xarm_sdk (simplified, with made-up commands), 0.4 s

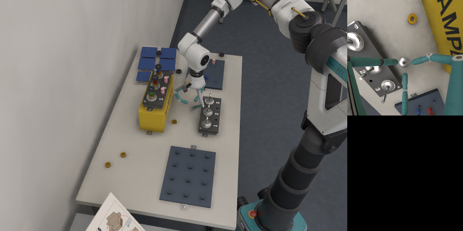R 295 -451 16, 3 0 -100, 5 -100 0, 39, tips 0 -26 167, 22 13 168, -23 13 168. Base. Camera 743 461 1063, -25 -63 -74, -94 35 2
arm.set_servo_cartesian([294.7, -450.8, 16.4, 179.9, -1.8, 3.1])
arm.set_gripper_position(191)
arm.move_thumb(0.0, -26.1, 167.5)
arm.move_index(22.2, 13.0, 167.8)
arm.move_middle(-23.0, 13.0, 167.8)
base.move(0.0, 0.0, 0.0)

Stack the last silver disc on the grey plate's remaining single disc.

arm.set_servo_cartesian([289.0, -452.7, 10.8, 180.2, -0.2, 3.6])
arm.set_gripper_position(190)
arm.move_thumb(0.0, -26.4, 167.4)
arm.move_index(22.9, 13.2, 167.7)
arm.move_middle(-23.1, 13.3, 167.8)
